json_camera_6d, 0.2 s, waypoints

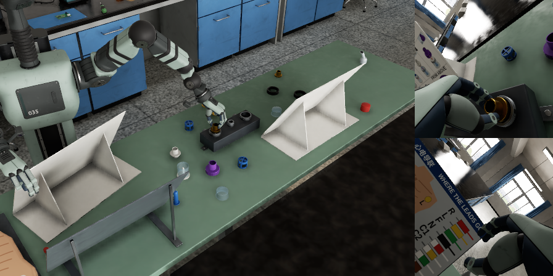R -463 133 1094, 26 88 40, 70 11 -71, 38, tips 13 14 104, 20 65 105, 5 64 105, -9 34 56. L 33 -54 1678, 0 79 61, -96 -17 22, 15, tips 13 -25 104, 20 -55 106, 5 -51 105, -9 -37 47. Base. Camera 1097, 0 -78 -62
{"right": {"position": [-0.463, 0.133, 1.094], "rotation": [0.665, -0.466, 0.584, 0.699, 0.113, -0.706], "gripper": 0.038, "thumb": [0.013, 0.014, 0.104], "index": [0.020, 0.065, 0.105], "middle": [0.005, 0.064, 0.105], "ring": [-0.009, 0.034, 0.056]}, "left": {"position": [0.033, -0.054, 1.678], "rotation": [-0.276, 0.588, -0.760, -0.961, -0.166, 0.220], "gripper": 0.015, "thumb": [0.013, -0.025, 0.104], "index": [0.020, -0.055, 0.106], "middle": [0.005, -0.051, 0.105], "ring": [-0.009, -0.037, 0.047]}, "base": [0.000, 0.000, 0.000]}

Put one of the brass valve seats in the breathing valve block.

{"right": {"position": [-0.463, 0.133, 1.094], "rotation": [0.665, -0.466, 0.584, 0.699, 0.113, -0.706], "gripper": 0.038, "thumb": [0.013, 0.014, 0.104], "index": [0.020, 0.065, 0.105], "middle": [0.005, 0.064, 0.105], "ring": [-0.009, 0.034, 0.056]}, "left": {"position": [0.033, -0.053, 1.678], "rotation": [-0.276, 0.588, -0.761, -0.961, -0.167, 0.220], "gripper": 0.001, "thumb": [0.015, -0.038, 0.100], "index": [0.018, -0.044, 0.103], "middle": [0.005, -0.048, 0.103], "ring": [-0.009, -0.037, 0.047]}, "base": [0.000, 0.000, 0.000]}
